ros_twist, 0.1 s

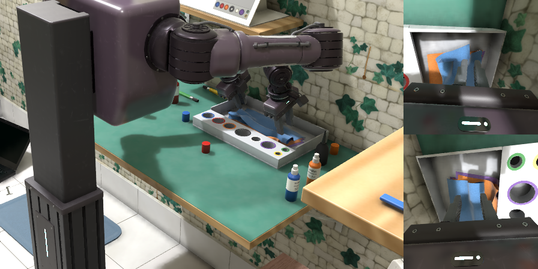R 589 -115 68, 34 0 -94, -94 1 -34, 35. L 625 94 59, 48 0 -87, 87 -1 48, 12. Base. Camera -694 -990 852, 64 61 -48, 71 -71 5

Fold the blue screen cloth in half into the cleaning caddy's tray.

right_twist: {linear: {x: 0.000, y: 0.000, z: 0.000}, angular: {x: 0.00, y: 0.00, z: 0.00}}
right_gripper: {position: 0.035}
left_twist: {linear: {x: 0.033, y: 0.052, z: -0.014}, angular: {x: 0.00, y: 0.23, z: 0.00}}
left_gripper: {position: 0.007}
cmd_vel: {linear: {x: 0.000, y: 0.000}, angular: {z: 0.00}}
